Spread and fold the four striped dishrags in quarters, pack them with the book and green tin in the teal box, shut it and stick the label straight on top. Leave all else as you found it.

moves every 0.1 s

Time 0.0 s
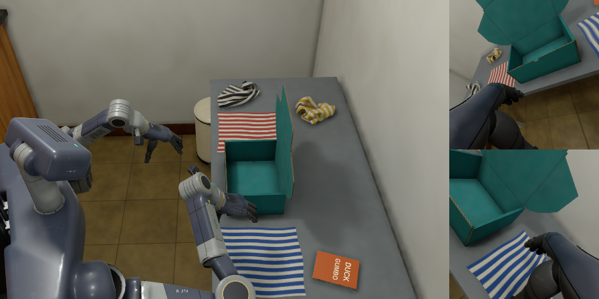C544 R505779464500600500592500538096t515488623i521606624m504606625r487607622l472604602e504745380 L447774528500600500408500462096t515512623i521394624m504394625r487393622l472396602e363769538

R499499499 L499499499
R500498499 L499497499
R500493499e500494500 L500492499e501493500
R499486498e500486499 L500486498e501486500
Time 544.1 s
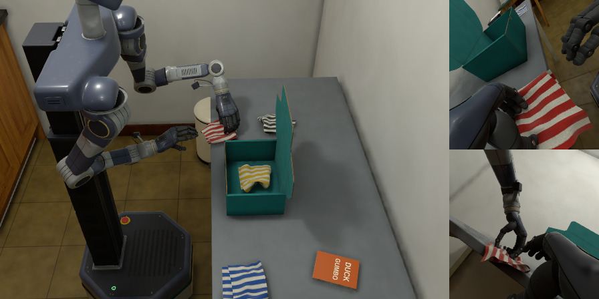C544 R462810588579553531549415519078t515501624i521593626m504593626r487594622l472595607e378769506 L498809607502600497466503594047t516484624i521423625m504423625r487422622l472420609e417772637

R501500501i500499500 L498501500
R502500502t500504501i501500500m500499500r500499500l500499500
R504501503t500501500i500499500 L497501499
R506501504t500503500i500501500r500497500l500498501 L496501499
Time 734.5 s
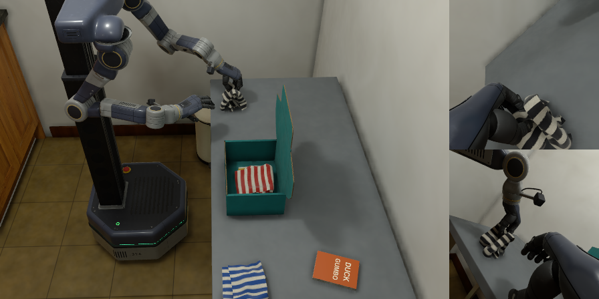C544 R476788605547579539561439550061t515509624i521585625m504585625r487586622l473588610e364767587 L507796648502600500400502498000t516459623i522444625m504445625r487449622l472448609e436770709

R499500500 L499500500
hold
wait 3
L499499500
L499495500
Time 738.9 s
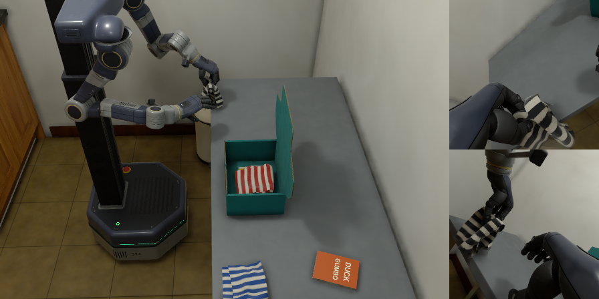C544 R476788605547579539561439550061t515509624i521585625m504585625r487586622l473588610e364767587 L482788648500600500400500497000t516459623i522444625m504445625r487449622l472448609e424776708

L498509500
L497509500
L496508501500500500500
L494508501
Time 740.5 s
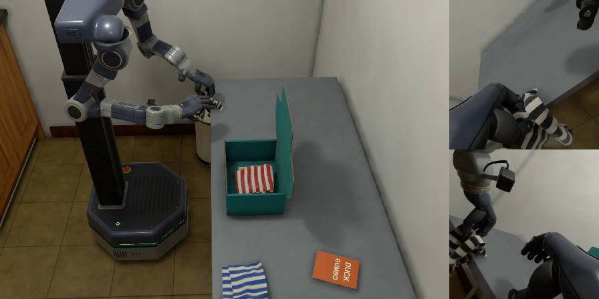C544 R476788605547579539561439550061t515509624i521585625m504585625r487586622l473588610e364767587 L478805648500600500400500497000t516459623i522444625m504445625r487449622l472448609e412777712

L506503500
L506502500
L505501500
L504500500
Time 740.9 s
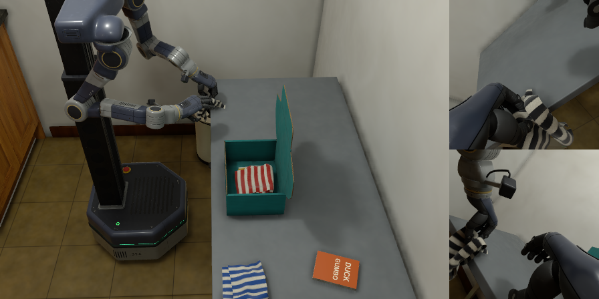C544 R476788605547579539561439550061t515509624i521585625m504585625r487586622l473588610e364767587 L481806648500600500400500497000t516459623i522444625m504445625r487449622l472448609e412778710

L503500500
L502500500
hold
hold
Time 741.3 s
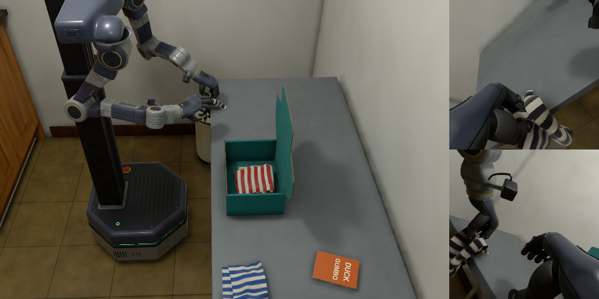C544 R476788605547579539561439550061t515509624i521585625m504585625r487586622l473588610e364767587 L482806648500600500400500497000t516459623i522444625m504445625r487449622l472448609e412778709

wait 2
L501499500
L503499500
L504499500500500501500
L506500501
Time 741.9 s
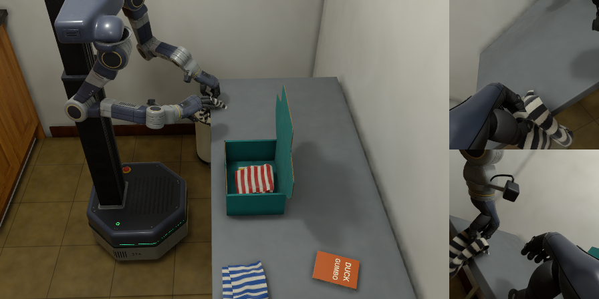C544 R476788605547579539561439550061t515509624i521585625m504585625r487586622l473588610e364767587 L483806648499600500400499497000t516459623i522444625m504445625r487449622l472448609e413778708

L509500501
L510499501500501501500
L510499500
L510500500500500501500
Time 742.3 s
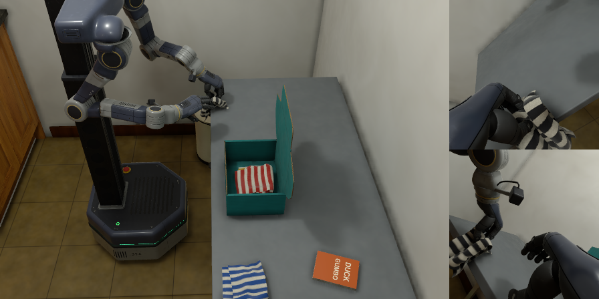C544 R476788605547579539561439550061t515509624i521585625m504585625r487586622l473588610e364767587 L487806648498600500400498498000t516459623i522444625m504445625r487449622l472448609e417778708

L510499501500500501500
L509499500500500501500
L509500500500500502500
L510500501500500502500
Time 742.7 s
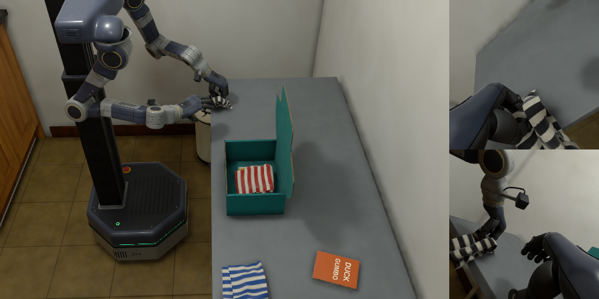C544 R476788605547579539561439550061t515509624i521585625m504585625r487586622l473588610e364767587 L492806648495600500400495498000t516459623i522444625m504445625r487449622l472448609e423776709

L510500501500500502500
L509501500500500502500
L508501500500500502500
L508501500500500502500
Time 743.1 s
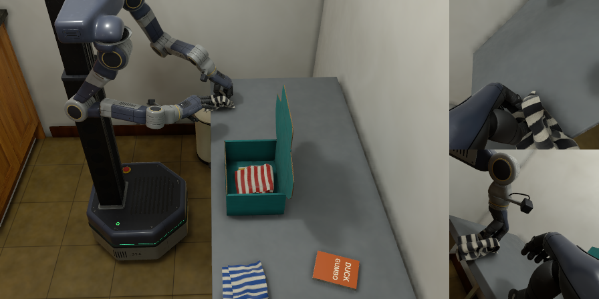C544 R476788605547579539561439550061t515509624i521585625m504585625r487586622l473588610e364767587 L496806648492600500400492498000t516459623i522444625m504445625r487449622l472448609e429774709

L506500500500500502500
L503500500
hold
hold
hold
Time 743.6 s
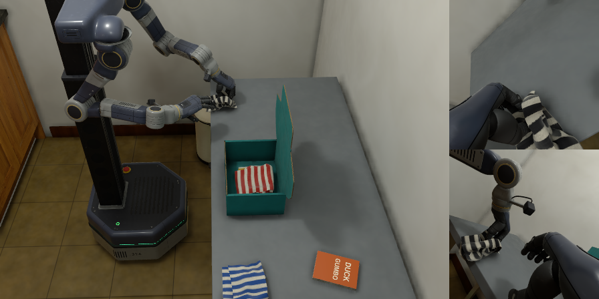C544 R476788605547579539561439550061t515509624i521585625m504585625r487586622l473588610e364767587 L498807648490599500401490498000t516459623i522444625m504445625r487449622l472448609e432773709

L503500501
L506500501499500499500
L507499500499500498500
L507499500
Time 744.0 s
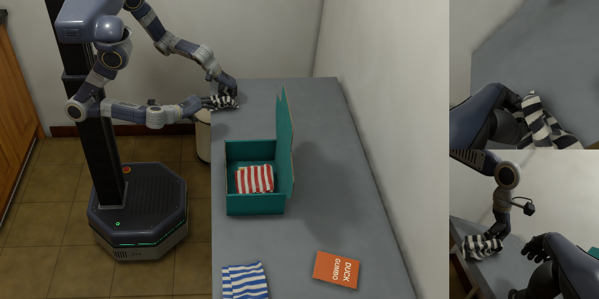C544 R476788605547579539561439550061t515509624i521585625m504585625r487586622l473588610e364767587 L501807648491600500400491498000t516459623i522444625m504445625r487449622l472448609e432772709

L507500500500500498500
L506500501
L503500501
hold
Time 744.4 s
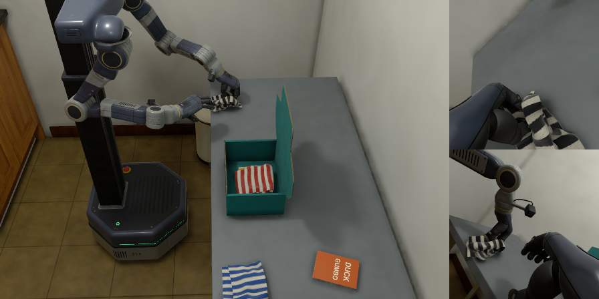C544 R476788605547579539561439550061t515509624i521585625m504585625r487586622l473588610e364767587 L504807648492600500400492498000t516459623i522444625m504445625r487449622l472448609e434772709

hold
Lt500491497i499506498
L500499500t500492497m500503498
L500499500500499499500t500495499i499504499m500501499r500498500l500498500
L500499500t499503501i500500499m500497500r500493500l500495500
L500499500500500499500t499509501i500495500m500493500r500489500l500489500
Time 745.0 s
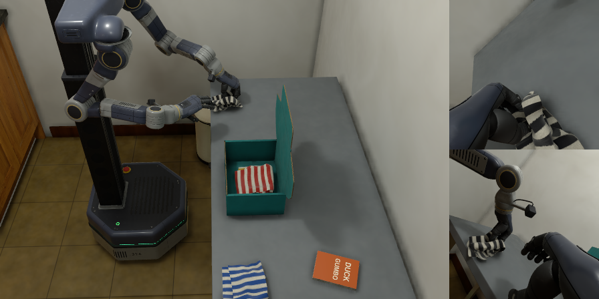C544 R476788605547579539561439550061t515509624i521585625m504585625r487586622l473588610e364767587 L504807648493600500400493497003t516461624i521443625m504443625r487445622l472444609e434772709

L501499500t499508501i500496500m501495500r500493500l500495499
L501499500500500499500t499511500i500492500m500493500r500492500l500493500
L501499500500500498500t500505500i500496500m500497500r500496500l500494500
L500499500t500507500i500493500m500493500r500493500l500491500
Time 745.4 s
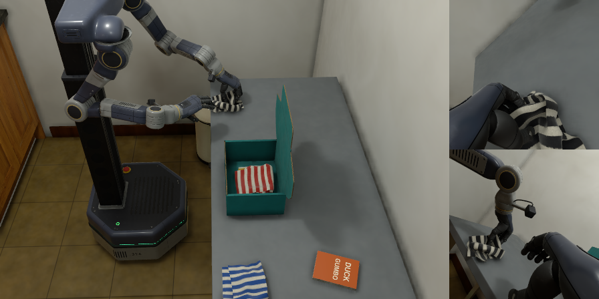C544 R476788605547579539561439550061t515509624i521585625m504585625r487586622l473588610e364767587 L505807648495600500400495497020t515471624i521436625m504436625r487436622l472435609e434772709

L500499500t500503500i500496500m500496500r500496500
L500499500500500499500t500507500i500494500m500493500r500493500l500492500
L501499500t500504500i500497500m500496500r500496500l500496500
Lt500505500i500496500m500495500r500495500l500495500
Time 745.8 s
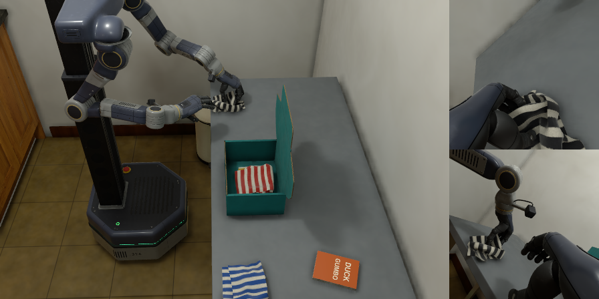C544 R476788605547579539561439550061t515509624i521585625m504585625r487586622l473588610e364767587 L505806648496600500400496497033t515477624i521430625m504429625r487429622l472427609e434772709

Li500497500
hold
hold
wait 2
L500496500500500499500t500501500
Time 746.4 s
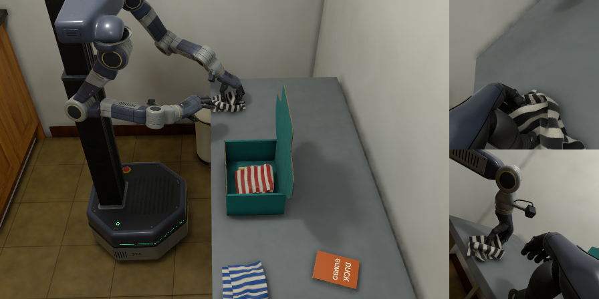C544 R476788605547579539561439550061t515509624i521585625m504585625r487586622l473588610e364767587 L506806648496600500400496497037t515479624i521427625m504427625r487426622l472424609e434772709

L500492500t500502500i500498500m500498500r500498500l500498500
L500487501500500498500
L500484501t500503500i500497500m500497500r500497500l500497500
L500482503501500498500
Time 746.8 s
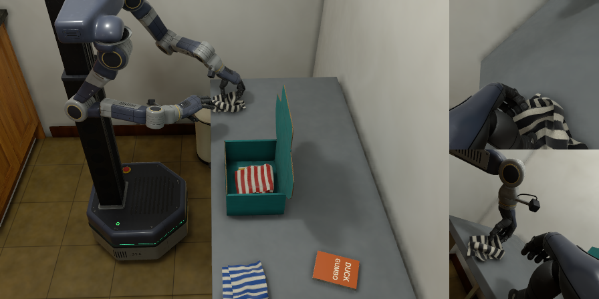C544 R476788605547579539561439550061t515509624i521585625m504585625r487586622l473588610e364767587 L506800649499600500400499497043t515482624i521424625m504424625r487424622l472422609e435771709

L500482503t500503500i500498500m500498500r500498500l500498500
L500482504500500499500e507495504
L499483504i500499500m500499500e507494505
L499484506
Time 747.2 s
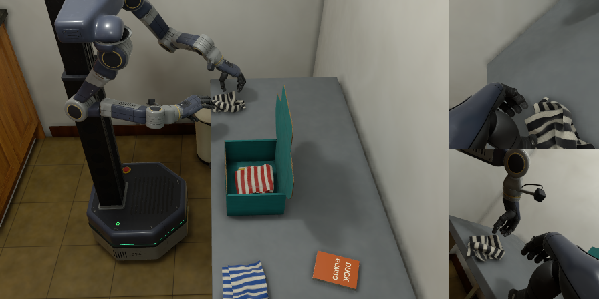C544 R476788605547579539561439550061t515509624i521585625m504585625r487586622l473588610e364767587 L506793650500600500400500497046t514484624i521423625m504423625r487422622l472420609e437769711

L499484508
L498484511
L497485512
L497487512
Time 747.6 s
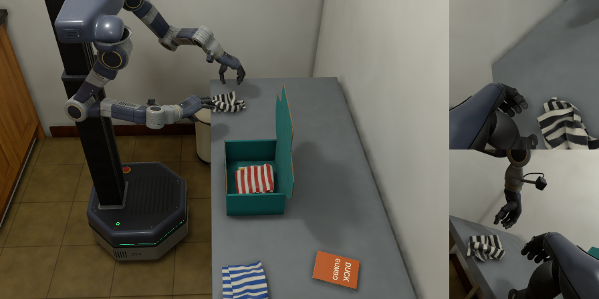C544 R476788605547579539561439550061t515509624i521585625m504585625r487586622l473588610e364767587 L506786655500600500400500497046t514484624i521423625m504422625r487422622l472420609e438768713

L497488513
L497491511
L498494508
hold
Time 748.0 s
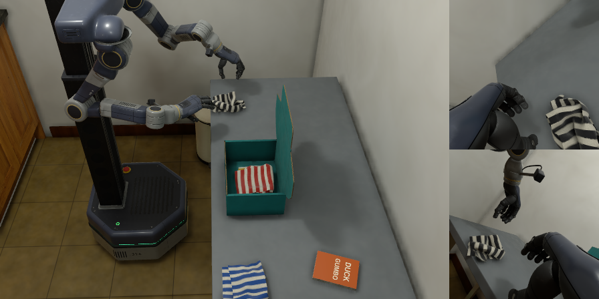C544 R476788605547579539561439550061t515509624i521585626m504585625r487586622l473588610e364767587 L505783660500600500400500497046t514484624i521423625m504422625r487422622l472420609e437768715

hold
L499499500
hold
R499500501
R499501503500500499500
R498503506500501499500i500499500
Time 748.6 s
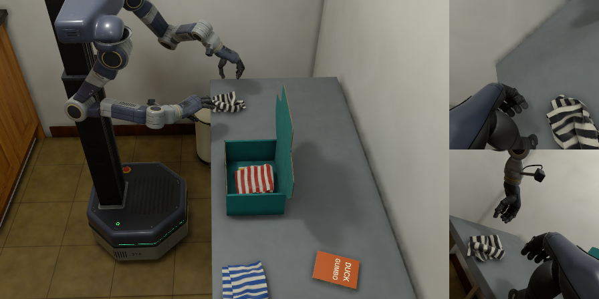C544 R476788605548579539561438550061t515509624i521585625m504585625r487586622l473588610e364767587 L505783660500600500400500497046t514484624i521423625m504422625r487422622l472420609e437768715

R498505510501502499500
R499507513502502498500t500501500r501499500l500499500
R499509515502503497500m500499500l500501499
R499510517502503497500r500499500l500499500
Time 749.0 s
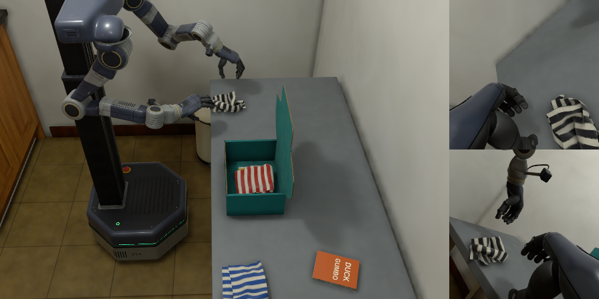C544 R476791611551576539561436546061t515509624i521585625m504585626r488585622l473587609e361765588 L505783660500600500400500497046t514484624i521423625m504422625r487422622l472420609e437768715

R499511518502503497500t501505500i500497500m500498500l500499500
R499511517502503497500t500501500i500498500r500499500l500498500
R499511517502503498500t500504500i500498500m500498500
R500511516502503497500t500501500m500499500r500498500l500499500
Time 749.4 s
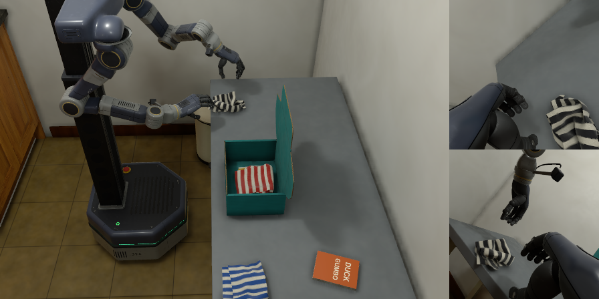C544 R476796619556573539560432541056t515512624i521583626m504583626r488584622l473585609e359763590 L505783660500600500400500497046t514484624i521423625m504422625r487422622l472420609e437768715

R502512516502503497500t500499500
R502512517502503497500t500500499m500499500r500498500l500499500
R504512516501503497500t500499500i500499500l500499500
R505512515501504497500t500501500l500498500
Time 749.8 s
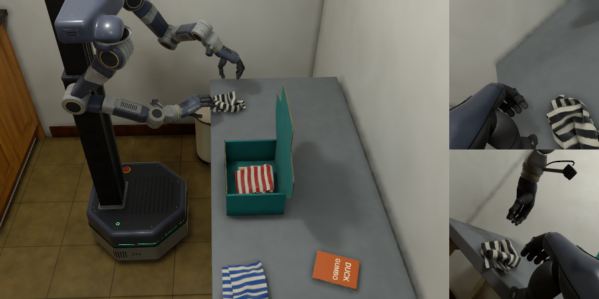C544 R478802626561570537559428537055t515512624i521582626m504582626r488582622l473584609e360763594 L505783660500600500400500497046t514484624i521423625m504422625r487422622l472420609e437768715

R506513514502503497500i500499500m500499500r500499500l500499500
R507513513502502498500i500499500
R507512509
R506511506
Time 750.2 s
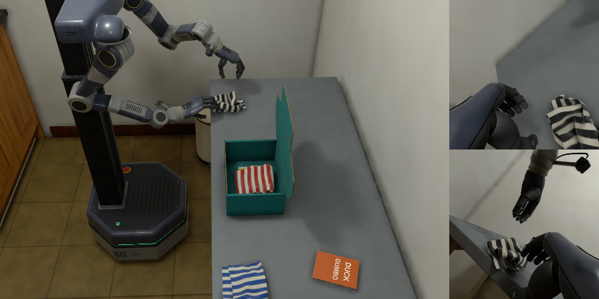C544 R482807631565567536558426533053t515513624i521581626m504581626r488581622l473583609e364766599 L505783660500600500400500497046t514484624i521423625m504422625r487422622l472420609e437768715

R505509504
R503506502
R501503500
hold
